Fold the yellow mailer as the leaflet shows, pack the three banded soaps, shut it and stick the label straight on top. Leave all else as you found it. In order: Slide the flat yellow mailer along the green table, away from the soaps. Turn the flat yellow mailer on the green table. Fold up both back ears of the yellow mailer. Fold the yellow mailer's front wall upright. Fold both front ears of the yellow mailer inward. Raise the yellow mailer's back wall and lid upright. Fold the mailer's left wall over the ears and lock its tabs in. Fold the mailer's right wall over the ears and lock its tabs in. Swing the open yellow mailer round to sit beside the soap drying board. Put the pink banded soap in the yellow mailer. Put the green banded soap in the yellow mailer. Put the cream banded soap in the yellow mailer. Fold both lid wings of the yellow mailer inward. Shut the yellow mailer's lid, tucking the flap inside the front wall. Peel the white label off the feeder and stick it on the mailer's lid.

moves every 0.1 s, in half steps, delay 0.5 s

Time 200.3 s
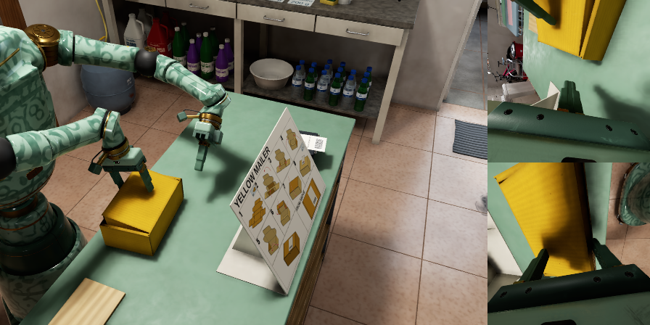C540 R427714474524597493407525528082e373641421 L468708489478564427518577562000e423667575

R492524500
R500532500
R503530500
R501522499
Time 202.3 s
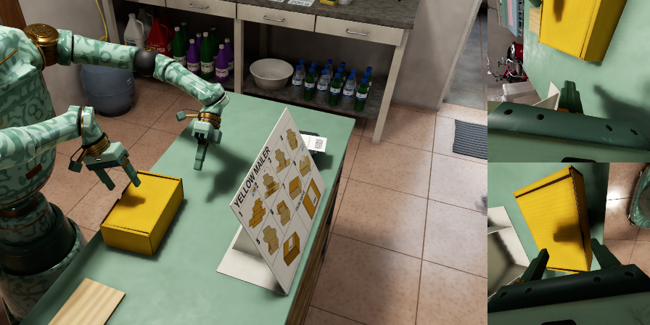C540 R420707471537592490411539525080e369634415 L467708489478564427518577562000e423667575

R521462464488524481473 L473482520524502485509
R521458458485530478500 L465476524529502481500
R520466457485530478493 L464476526530502483505
R524480455487530477500 L467478526529502484500
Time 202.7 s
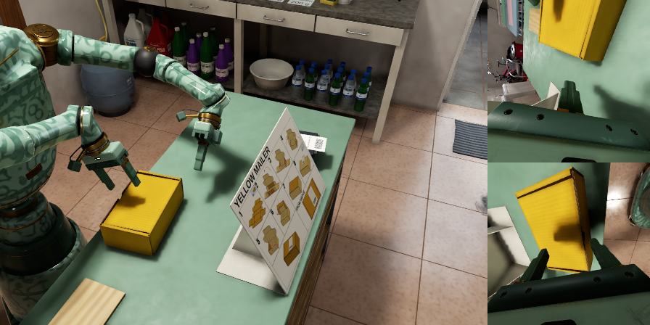C540 R420707471537592490411539525080e369634415 L468708489478564427518577562000e423667575

R524496455487530477495 L468478525529502484509
R523512457485530478500 L465476524532502484500
R521520458485530478495 L465474524532502484504
R521526458487530477500 L467474526530502483500
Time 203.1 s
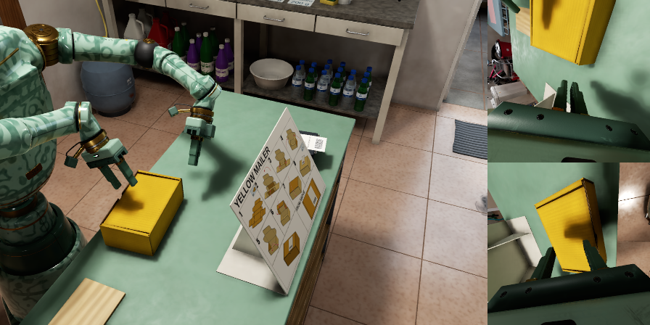C540 R423702465544587478420549534053e369628416 L463705493484575436525565571008e423661581

R518526461486528480500 L467476526530504483505
R511518476490518487500 L465474524529504484500
R503506492 L465472524530502485504
L465472524532502484500
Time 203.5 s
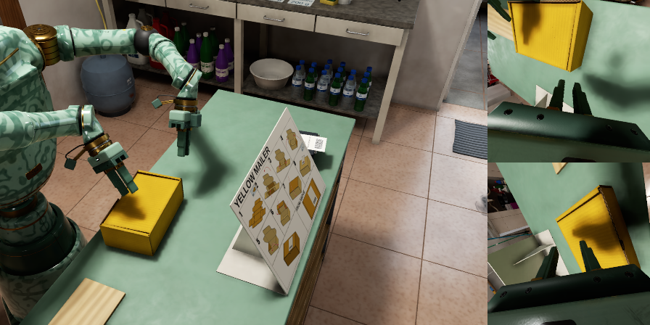C540 R428700455551576459438565544042e370625421 L456701498494589454533545583017e423653586

L470474523529502484500
L481484515519502491500
hold
L499498501503500500500
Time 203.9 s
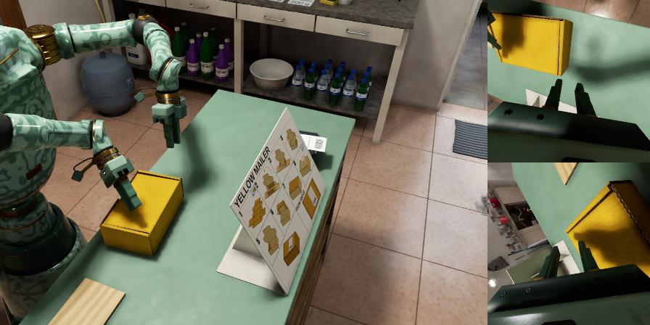C540 R432705448551565443456576548037e373629428 L449696504506596474538522590026e423645586

hold
hold
hold
B500502500
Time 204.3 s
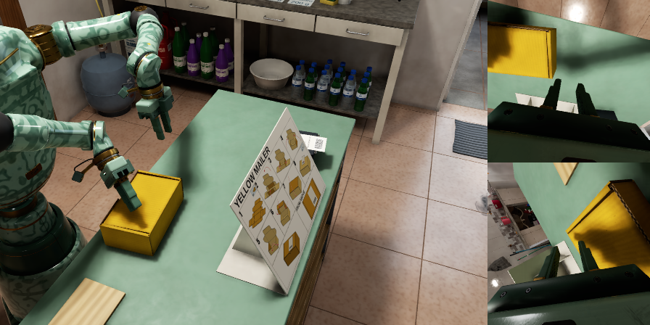C540 R432705447551564443457577548037e374629428 L443691508516598492540501591030e423637584

B500506499
L499500501 B499511499
B499516499
B499521499
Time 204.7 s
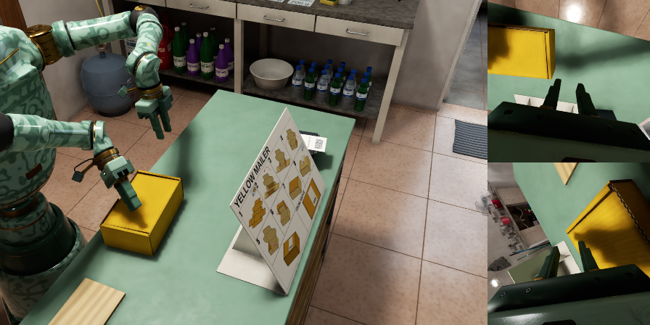C540 R432705447551564443457577548037e374629428 L443691508516598493540500591030e423637584

B499525499
B498529499
B498534499
B498538499
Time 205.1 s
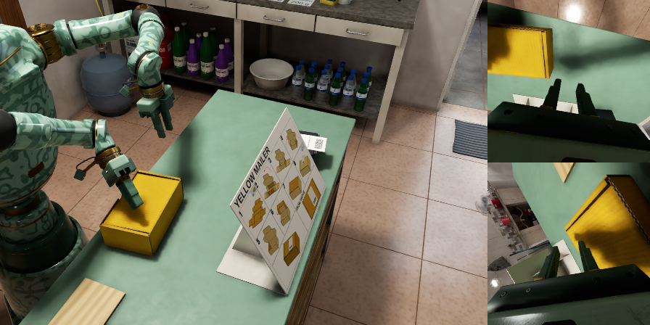C540 R433705450551564443457576548037e374629430 L444691511516598493541500591030e424637586

B498541498
B497544498
B497547498
B497550498
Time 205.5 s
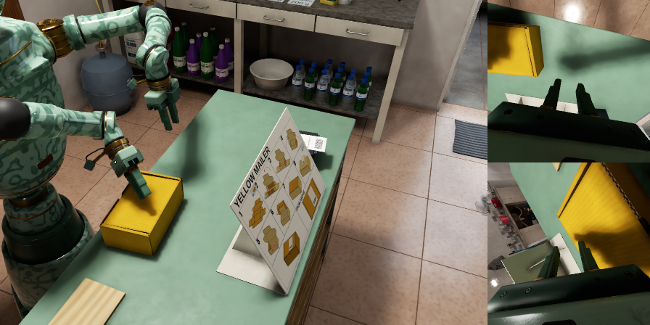C540 R437705460551564443457576548037e378629439 L448691521516598493541500591030e428637595

B497553498
B497554498
B497556498
B497558498
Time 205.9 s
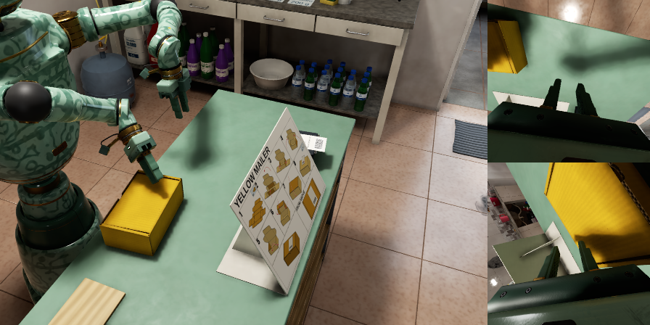C540 R443705476550564443457576548037e383629455 L455691537516598493541500591030e435637610

B497558498
B497558498
B497559497
B497558497
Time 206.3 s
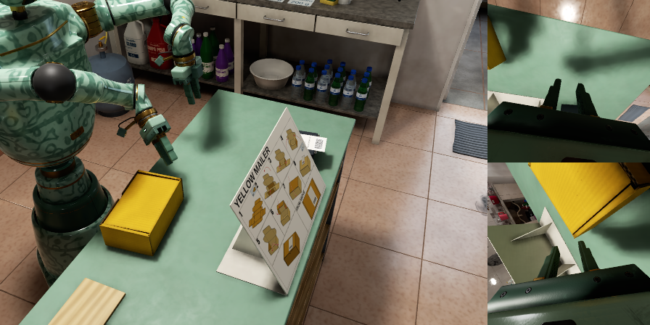C540 R451705497550564442457576548037e391629475 L463691557516598493542500591030e443637630

B496557498
B496556498
B497554498
B497553498
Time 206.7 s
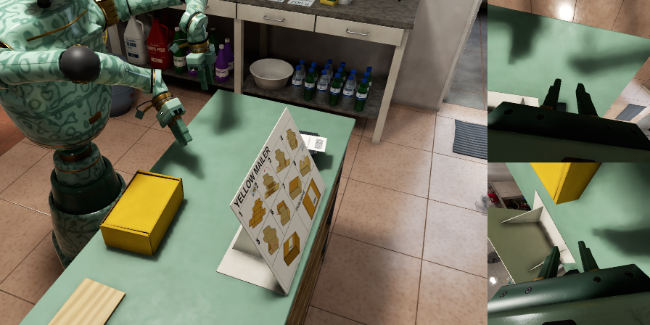C540 R460705519550564442458576549037e399629498 L472691579516598493542500591030e453637652

B497551498
B498548498
B498544498
B497542498
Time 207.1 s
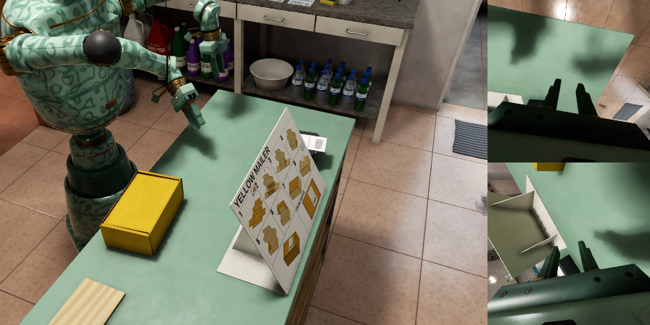C540 R468705541549564441458577549037e408629520 L481691601516598492543500590030e462637674

B498539499
B498535499
B498530499
B498526499
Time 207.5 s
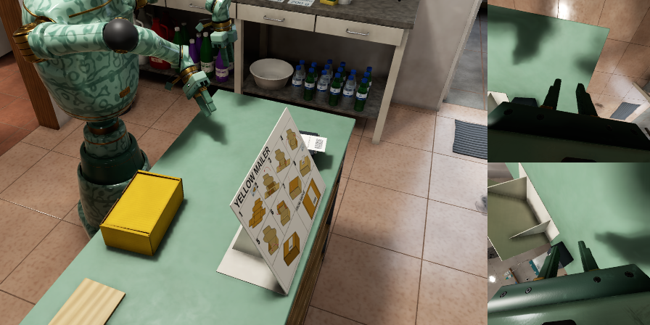C540 R476705560549564441458577549037e416629539 L489691620516598492544500590030e471637693

B499521499
B499517499
B500512500
B500508500
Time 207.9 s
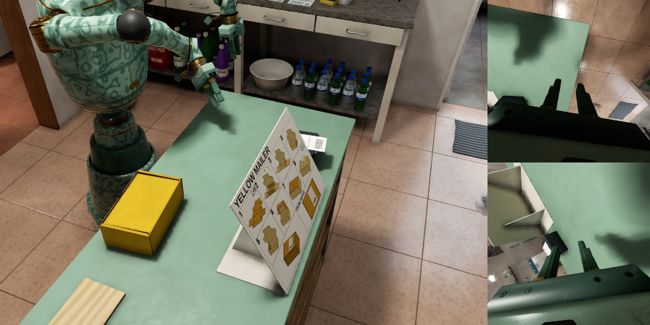C540 R482705574549564441459577549037e422629555 L495691634516598492544500590030e477637708

B500504499
B500506495
B501513488
B503523479
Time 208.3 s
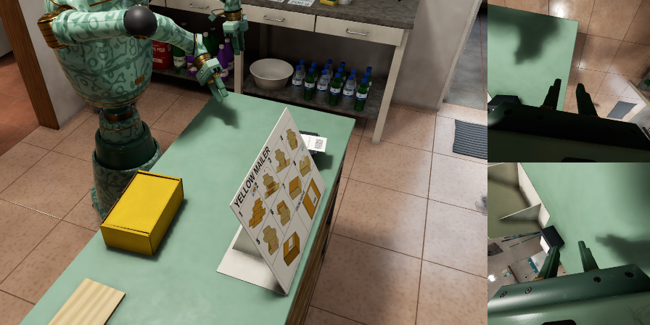C540 R485705581549564441459577549037e425629563 L498691641516598492544500590030e481637717

B504532471
B505540465
B506546459
B507551454
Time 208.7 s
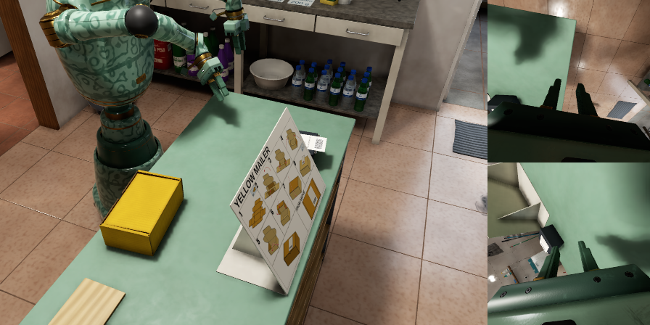C540 R485705582548564441459576550037e426629565 L499691642516598492545500589030e483637719

B508555451
B508558449
B508558449
B508556450
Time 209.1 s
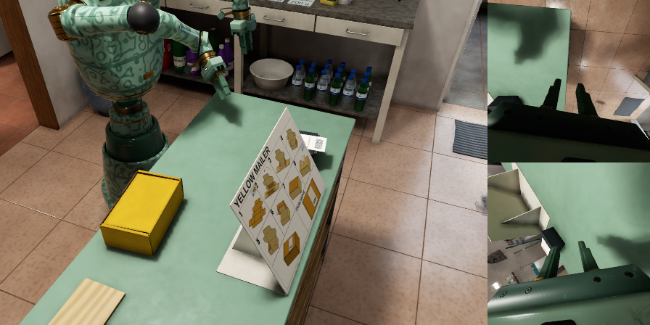C540 R487705584543564436464576553037e426629572 L506691643515598491553500585030e495637720

B507552453
B506548458
B505542464
B504535470
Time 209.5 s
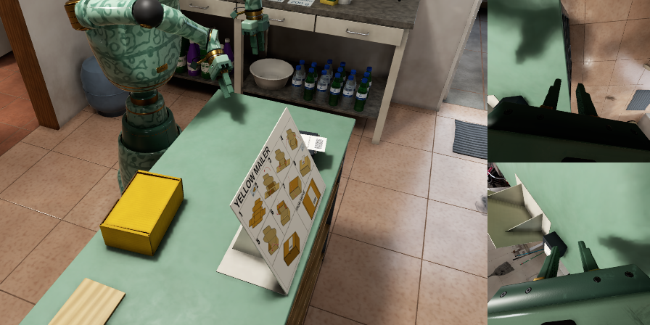C540 R490705587533564431472576558037e428629583 L518691642514598489565500576030e517637720

B503526477
B502516485
B501507493
B500506495
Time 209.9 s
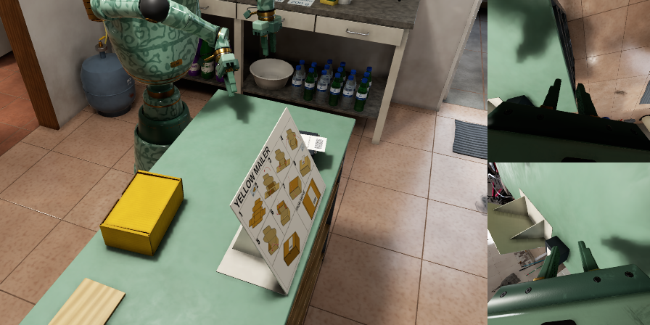C540 R493705588523564427480576561037e431629593 L528691639512598487574500567030e538637717

B500510489
B499517481
B499525473
B499532466
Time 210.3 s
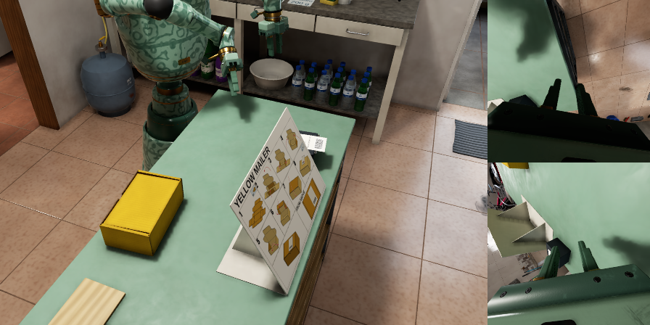C540 R494705589519564426483576562037e433629598 L532691638511598486578500562030e549637714

B499538459
B500544453
B500549448
B500551445
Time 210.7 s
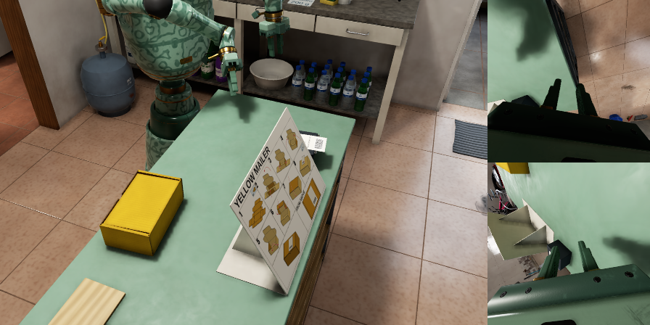C540 R494705589516564425486576563037e433629601 L533691637511598486581500559030e552637712

B500554442
B500555441
B499555441
B499553443
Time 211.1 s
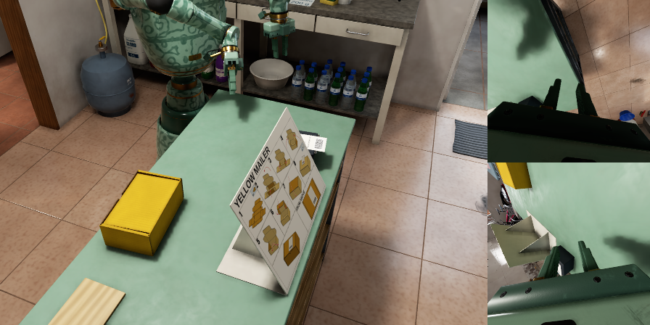C540 R492705591507564424494577564037e433629609 L538691633509598485587500549030e565637706

B500551446
B500548449
B499543453
B499538459
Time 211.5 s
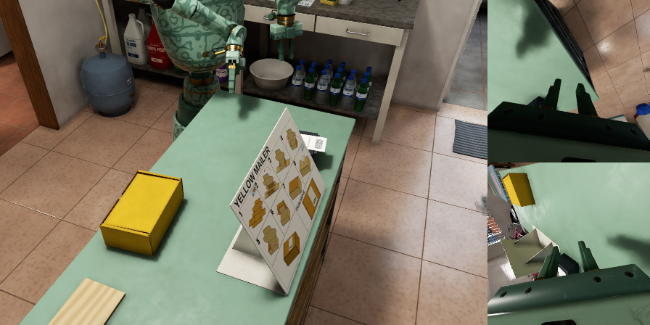C540 R491705593493564424505576564037e436629621 L542691627506598483594500533030e582637694

B499532466
B499526473
B500518481
B500510489
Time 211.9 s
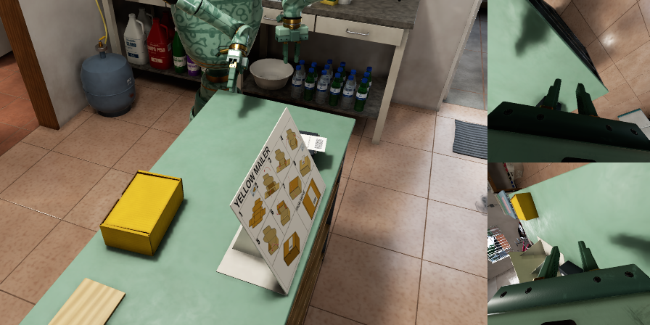C540 R490705596481564426515576563037e440629632 L546691621503598483598500518030e596637681

B500505496
B501507496
B503514490
B504523484
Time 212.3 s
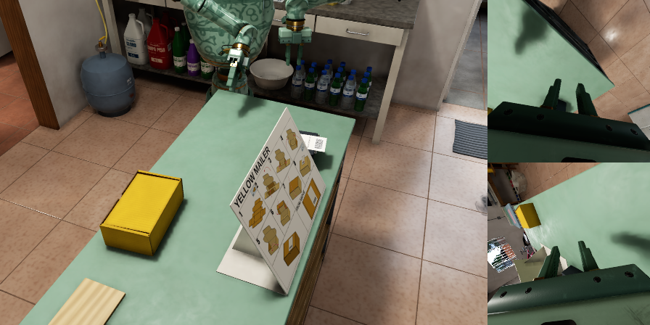C540 R489705597475564428521577561037e443629639 L548691617502598482600500509030e603637671

B505532479
B507539474
B508545470
B509551466
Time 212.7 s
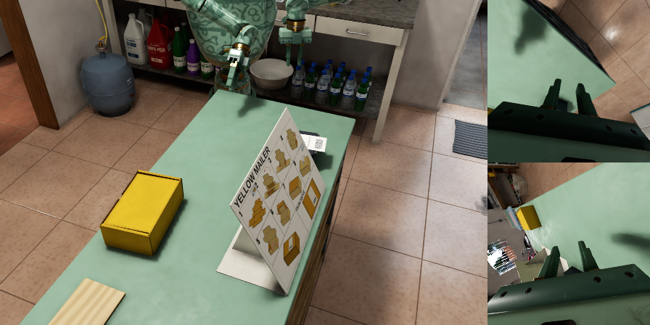C540 R489705597473564428522576560037e445629640 L548690616502598482600500506030e606637669

B511556462
B512560460
B512562459
B512563458
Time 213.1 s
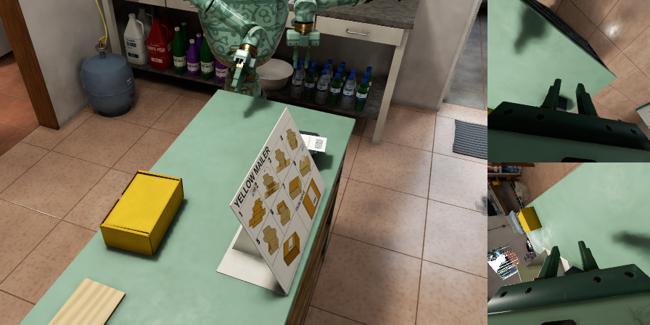C540 R495705596468564430526577559037e452629641 L555691610500598482600500500030e614637660

B512562459
B511560460
B511558461
B510554464
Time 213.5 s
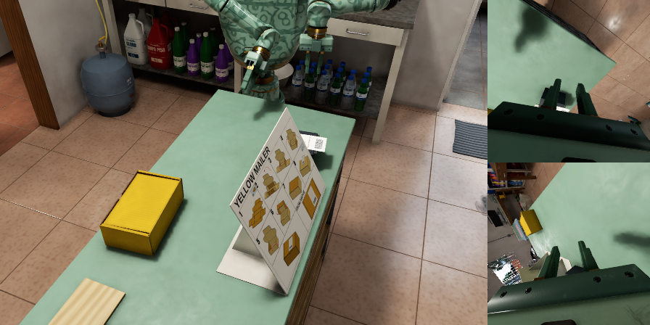C540 R504705593461564434533576556037e465629643 L565691600498598482599500489030e629637644

B509549468
B508543472
B507536476
B505528481
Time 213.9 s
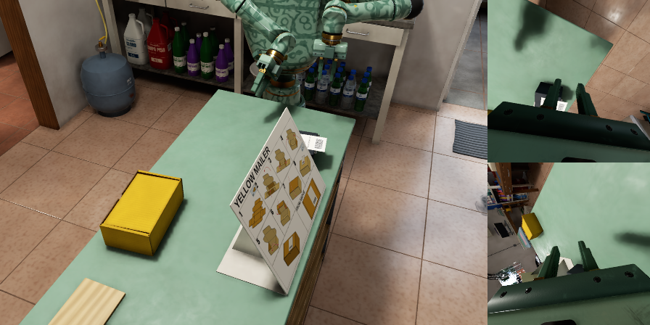C540 R513705588453564440539576551037e481629642 L574691588496598483597500477030e643637624

B503519487
B502511492
B501506497
B500507498
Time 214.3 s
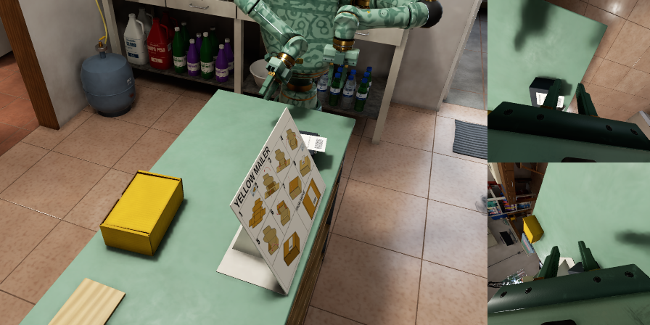C540 R519705584448564444544577547037e493629641 L581691578494598483595500468030e653637607

B499514495
B499523492
B499530490
B500537488
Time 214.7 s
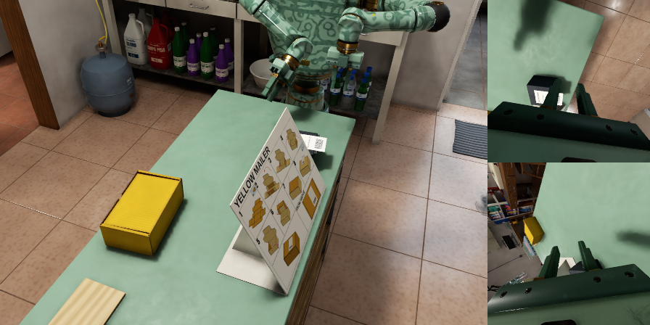C540 R521705582446564446545577546037e498629640 L583691574494598483594500465030e656637599

B500543485
B499548483
B499551483
B500554482
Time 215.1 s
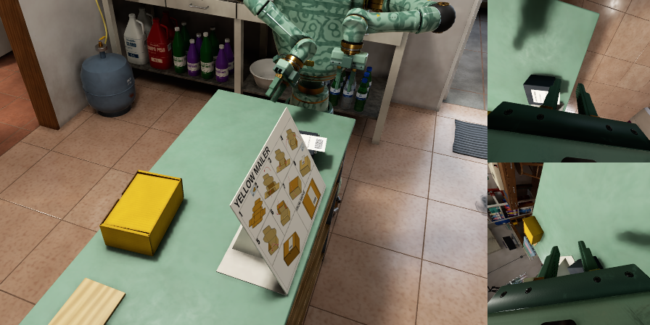C540 R526705581445564447546576545037e503629639 L587691572494598483593500463030e660637596

B500555482
B499555482
B499553482
B500549483
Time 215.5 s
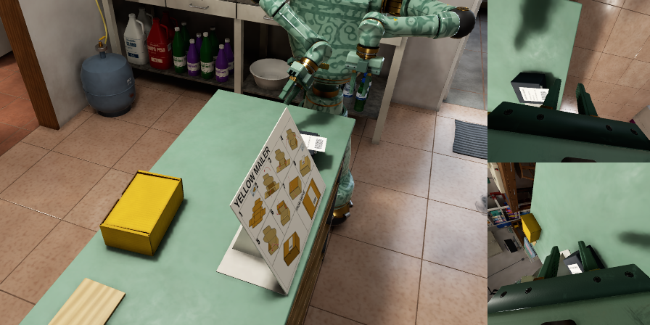C540 R538705577443564449548576543037e516629636 L598691565493598484591500459030e672637586

B500545485
B499539487
B499532489
B500525491
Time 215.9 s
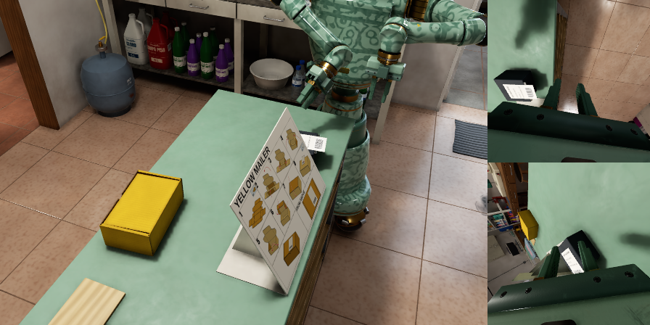C540 R553705571440564453550576540037e534629631 L613691556492598484589500454030e687637573

B500517494
B500509497
B501508498
B503516494
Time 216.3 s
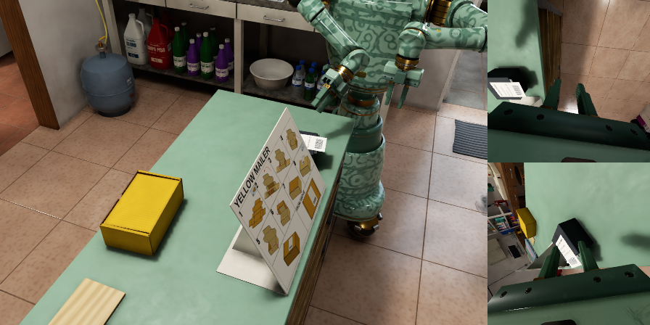C540 R564705566438564455552576538037e549629627 L623691548491598485587500450030e699637562

B506529489
B509541485
B511548483
B511550481
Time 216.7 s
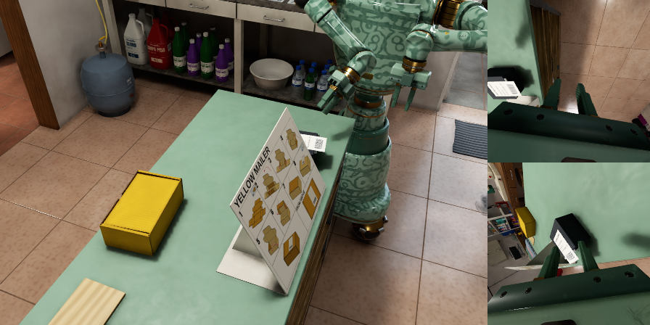C540 R568705564437564456552576537037e555629625 L627691546491598485586500449030e703637557

B510547482
B509540485
B506527490
B503513495
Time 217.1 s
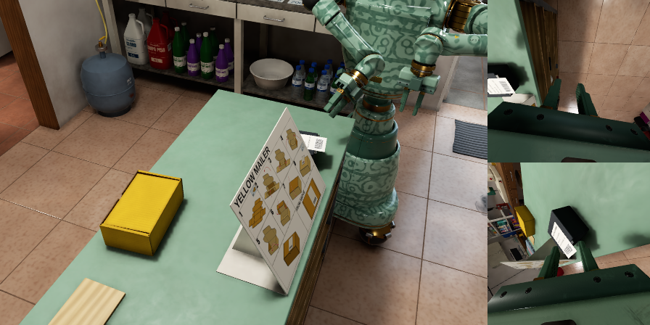C540 R574705557436564458554576536037e561629619 L632691537491598485584500446030e708637547

hold
hold
hold
hold
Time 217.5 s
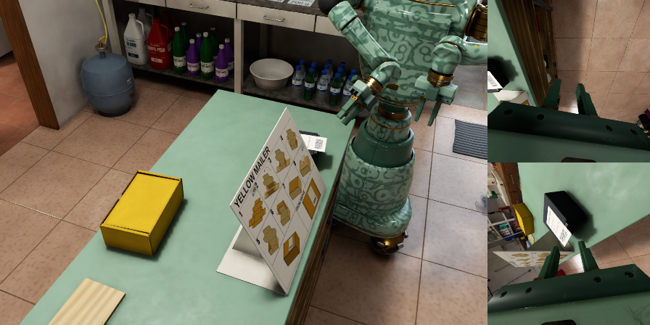C540 R582705547434564461555577533037e573629610 L640691524490598486582500442030e716637531

hold
hold
R492510497491500514500 L485502490494512508505
R486522491482500528500e525538480 L468506475488524517510
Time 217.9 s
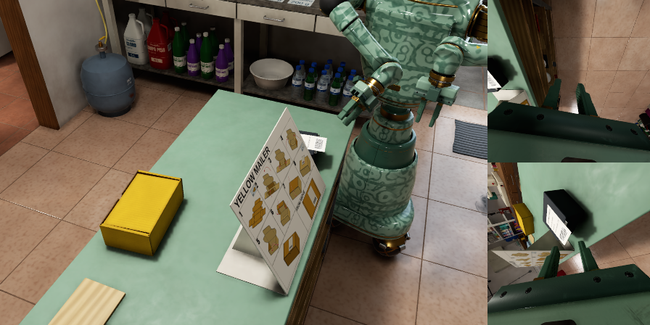C540 R582705547434564462556576533037e575629608 L639691524490598485581500442030e717637528

R486526488479500533500e519564479 L461508468485530522500
R485524490479502533500e515578483 L460506469485530522505
R483526491479502533500e510588490 L461506473484532521500
R485524490479500533500e506592497 L463506472482532522505
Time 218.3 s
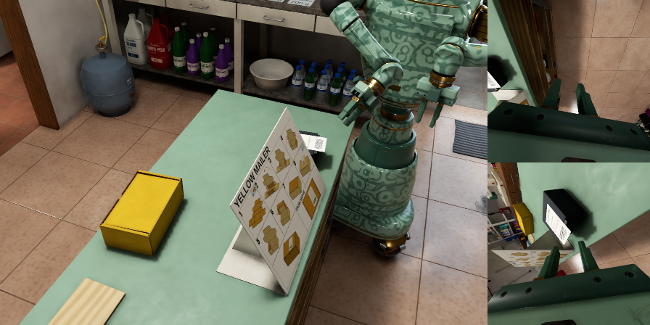C540 R582705547433564461555577532037e575629608 L639691523489598485581500441030e717637528

R483524488481500535500e508596503 L463506472484530524500
R479524487479500536497e511596509 L461506471485530522505
R475522485481500532500e512584513 L460504472485530522500
R471518484482498528500e511570514 L461506473484530524505
